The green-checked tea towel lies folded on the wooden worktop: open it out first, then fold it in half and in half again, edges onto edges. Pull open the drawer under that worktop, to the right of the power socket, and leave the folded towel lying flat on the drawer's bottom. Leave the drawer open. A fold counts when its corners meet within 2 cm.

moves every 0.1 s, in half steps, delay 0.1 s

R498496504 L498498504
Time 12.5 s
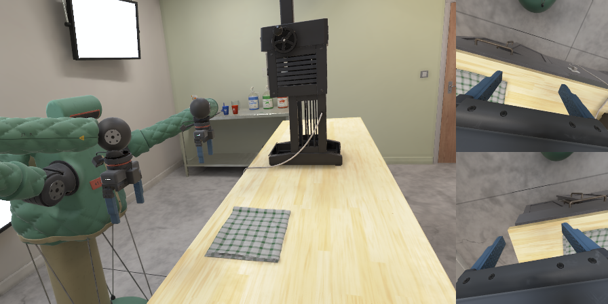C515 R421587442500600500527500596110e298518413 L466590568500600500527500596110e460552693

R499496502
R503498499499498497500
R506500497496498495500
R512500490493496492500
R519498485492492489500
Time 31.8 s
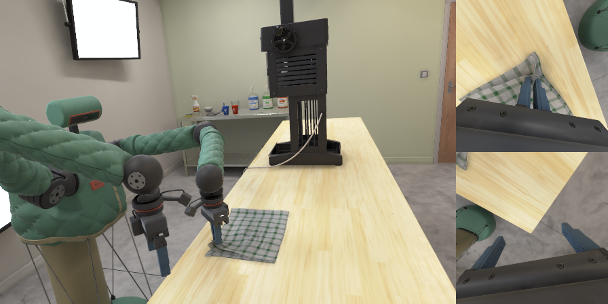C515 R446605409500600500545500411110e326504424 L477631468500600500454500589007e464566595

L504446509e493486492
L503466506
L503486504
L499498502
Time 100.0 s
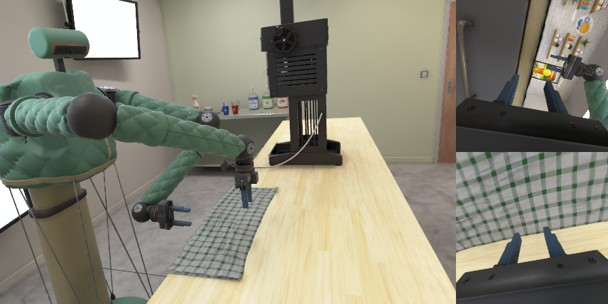C515 R505621508500600501531499595044e410517438 L446638526595505469505400499049e467557611

R499496506 Le501510516
hold
L496498498
hold
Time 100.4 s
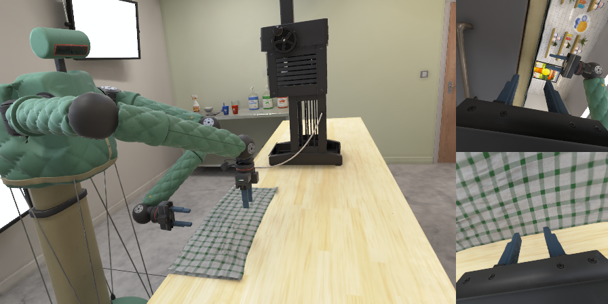C515 R505621509500600501531499595044e410517438 L447638527595503469503400499049e466564617

L499498502
hold
hold
L498496504
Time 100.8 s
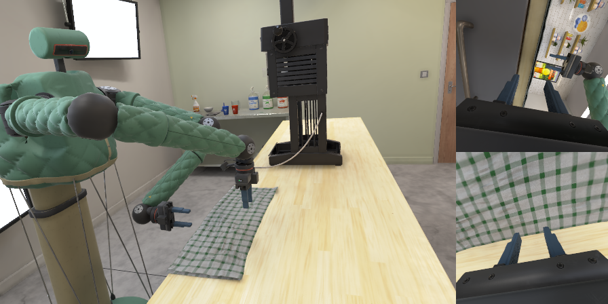C515 R505621508500600501531499595044e410517438 L447638527595503469503400499049e466564617

hold
hold
hold
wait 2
R504534497 L516494495499500497497e500510521
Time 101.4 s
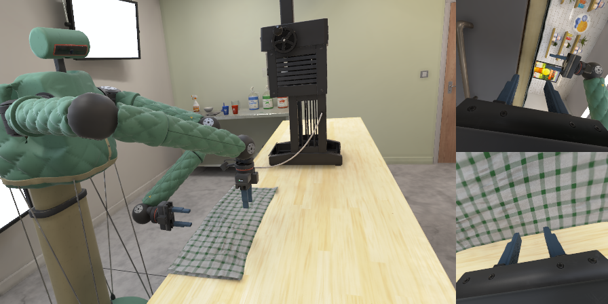C515 R505621508500600501531499595044e410517438 L447638527595503469503400499049e466564617

R512568490 L532492487e499520536
R514578491 L536494487497500496497e499522536
R512562495 L531492489498500495500e499516527
R504546497 L519494494e498516521
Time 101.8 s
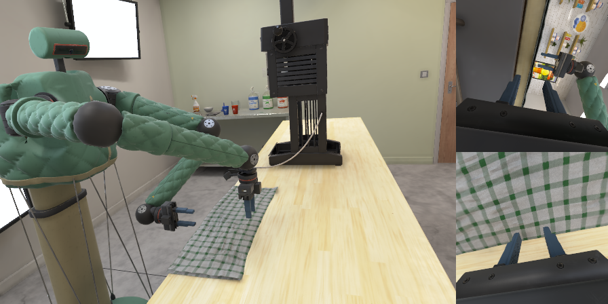C515 R507632507499600501531499595044e412523440 L452637525595502469502400500044e466567622

R498528499 L508494497e497516523
R497510501
R496506503500498500497
hold
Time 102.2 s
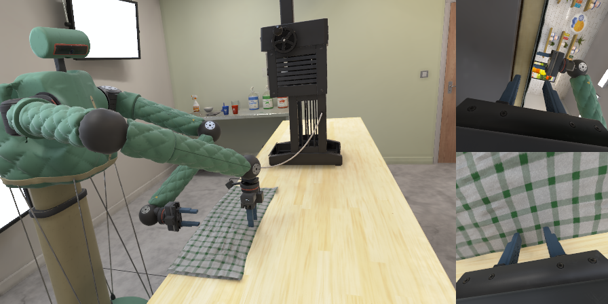C515 R508639506500600501531499595044e413527441 L455637523595500470500400500044e465570626

R497504501500500500500
R497504501500500500490
R496504503500500500490
R498504504500500500490
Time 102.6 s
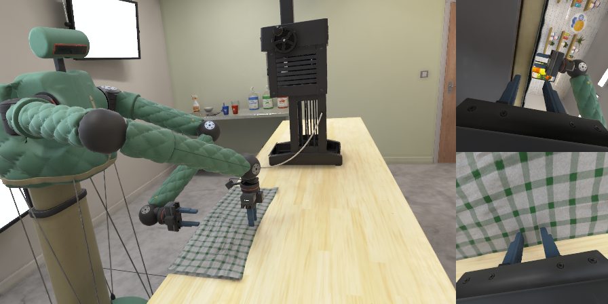C515 R508639506500600501531499595033e413527441 L455637523595500469500400500044e465570626

R498504504500500500490
R496504503500500500490
R496504503500500500490
R496504503500500500492
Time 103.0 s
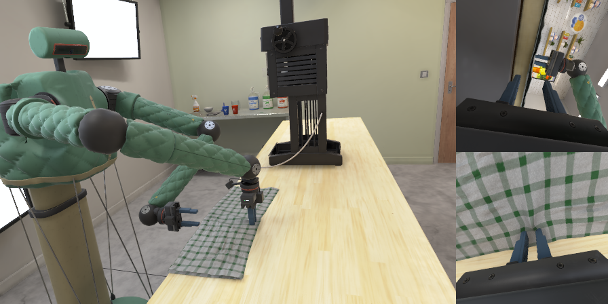C515 R508639506500600501531499595015e413527441 L455637523595500469500400500044e465570626

R496504503500500500493
R496504503500500500495
R495504504500500500495
R495504504500500500495
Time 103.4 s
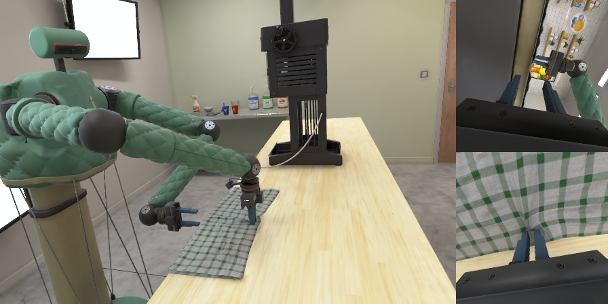C515 R508639506500600501531499595011e413527441 L455637523595500469500400500044e465570626

hold
R496504503
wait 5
R496504503500500500507
hold
hold
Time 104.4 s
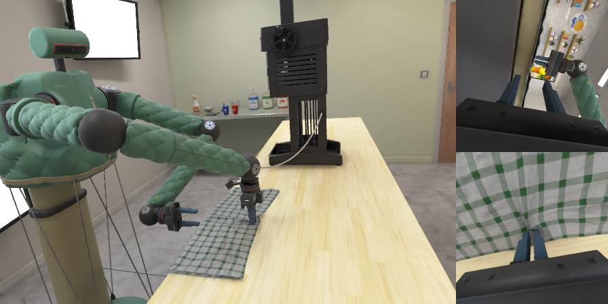C515 R508639506500600501531499595008e413527441 L455637523595500469500400500044e465570626

hold
R496504503499500502516
hold
hold
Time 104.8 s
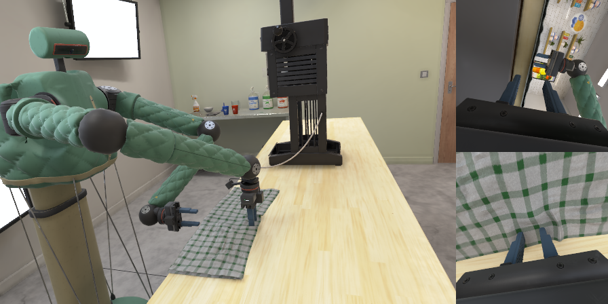C515 R508639506500600501531499595029e413527441 L455637523595500469500400500044e465570626

hold
R496504503500500500517
hold
hold
hold
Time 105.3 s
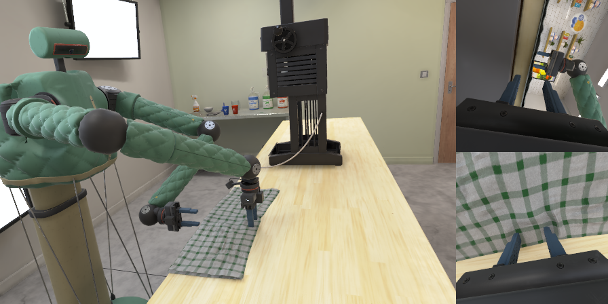C515 R508639506500600501531499595045e413527441 L455637523595500469500400500044e465570626

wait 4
R495488502
R494476503500500500505
R496482503
R496500503
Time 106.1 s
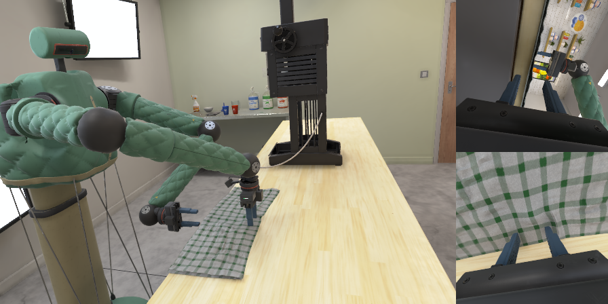C515 R507636506500600501531499595050e412526441 L455637523595500469500400500044e465570626

R496514503
R498516504
R499510502
hold
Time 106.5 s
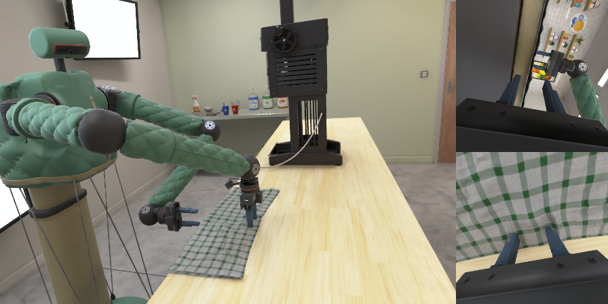C515 R507639506500600501531499595051e413527441 L455637523595500469500400500044e465570626

R499504502500500500490
hold
hold
R496504503500498500497
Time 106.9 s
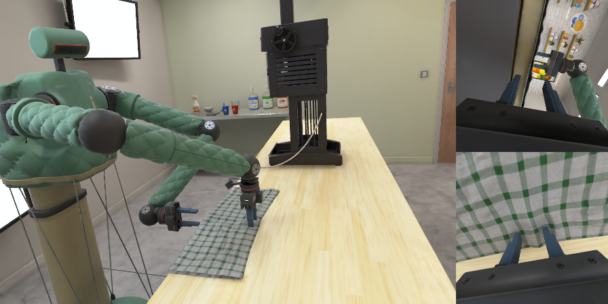C515 R508639506500600501531499595041e413528441 L455637523595500469500400500044e465570626

hold
hold
R496504503500500500490
R496504503500500500490
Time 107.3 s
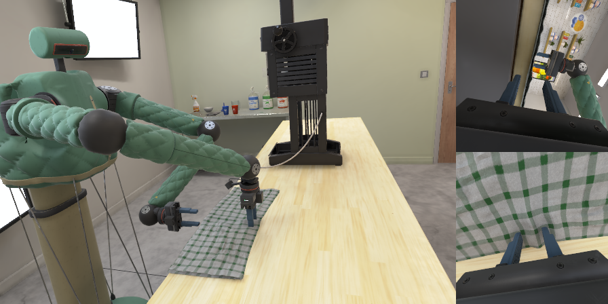C515 R507639506500600501531499595030e413528441 L455637523595500469500400500044e465570626

R496504503500500500490
hold
hold
hold
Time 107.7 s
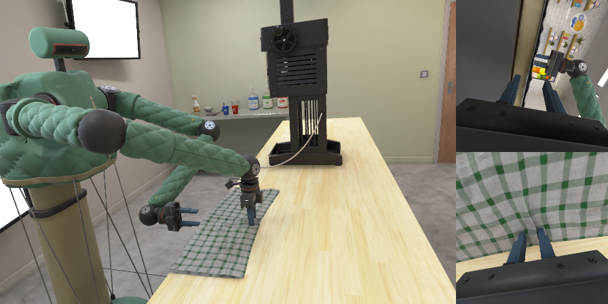C515 R507639506500600501531499595020e413528441 L455637523595500469500400500044e465570626

R496504503500500500490
hold
R496504503500500500494
R496504503500500500494
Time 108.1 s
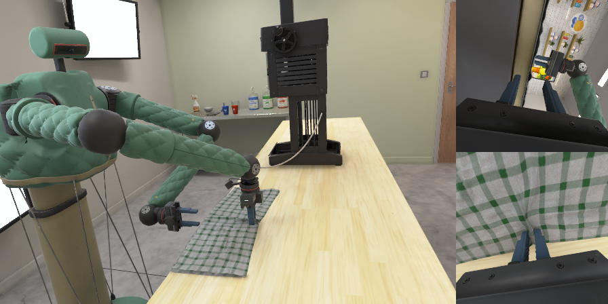C515 R507639506500600501531499595009e413528441 L455637523595500469500400500044e465570626

R496504503500500500495
R496504503500500500495
hold
hold
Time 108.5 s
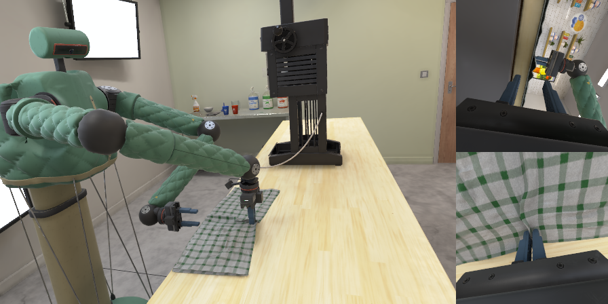C515 R507639506500600501531499595005e413528441 L455637523595500469500400500044e465570626

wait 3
R494500503 L518500491e497516519
R491496504 L537502481e492530532
R487494507 L542504484e491534538
R485494508 L534500486e490534536
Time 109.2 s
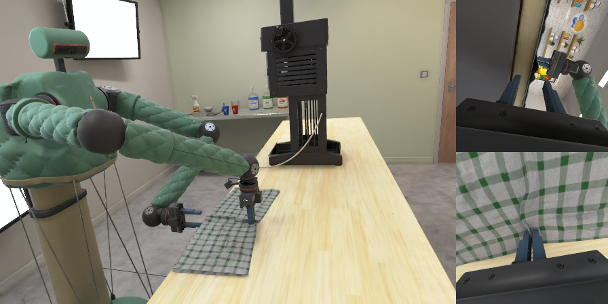C515 R507638506500600501531499595005e412527441 L460638521595500470500400500044e465573629

L519498494e491526525
R494496503 Le496510512
hold
hold
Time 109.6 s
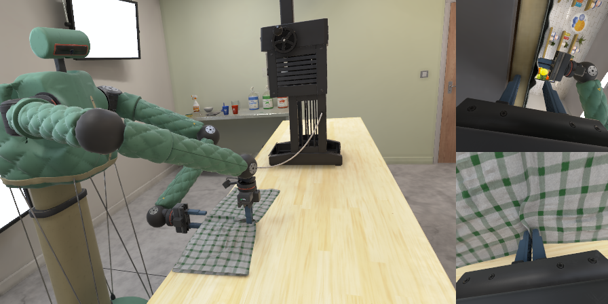C515 R505638507500600501531499595005e412527440 L464638519595500470500400500044e463577634

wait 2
R498498504
L498498504
R498498504
L499498502
L499498502
hold
L499498502500500500478
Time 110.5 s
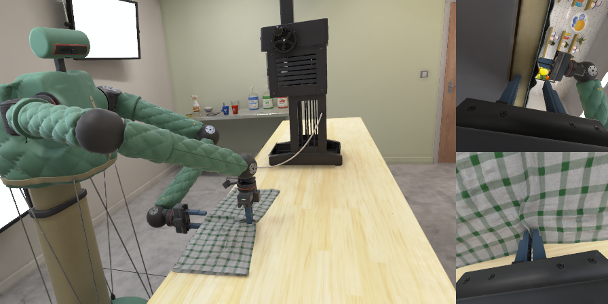C515 R505638507500600501531499595005e412527440 L464638519595500469500400500044e463577633

L501500503e494514511
L501502503500500500464e491524518
Le488528519
L499500502
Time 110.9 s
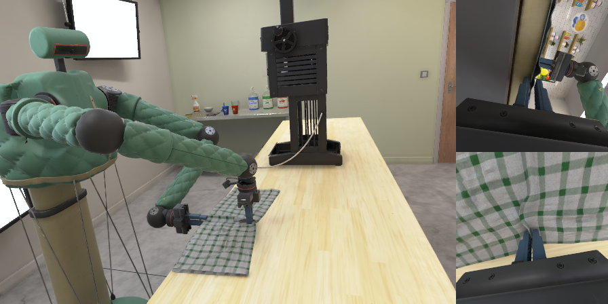C515 R505638507500600501531499595005e412527440 L464638519595500469500400500003e462580635

hold
hold
hold
R502480501 L496478503
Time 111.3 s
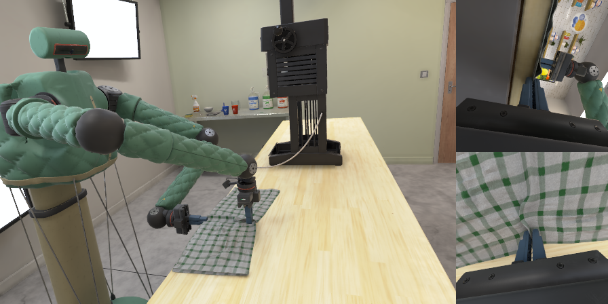C515 R505638507500600501531499595005e412527440 L464639519595500470500400500003e461582636

R504460502 L495458504
R504446500 L495446504
R502450501 L494452503
R501468503 L496466503
